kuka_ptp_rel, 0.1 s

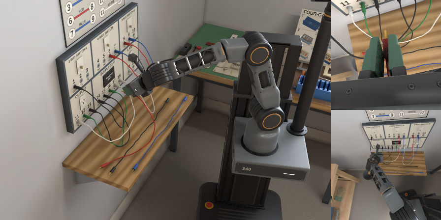R joints 70 12 97 -51 43 -107, 146 -537 313, -31 -70 -64, -92 40 0, 11. Torso joints 466. Base. Camera 1388 -236 1213, -78 -10 -62, -15 99 3

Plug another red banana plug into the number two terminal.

PTP_REL {A1 0.84, A2 2.34, A3 -4.28, A4 0.69, A5 -1.18, A6 -2.66}
GRIP(0.0)
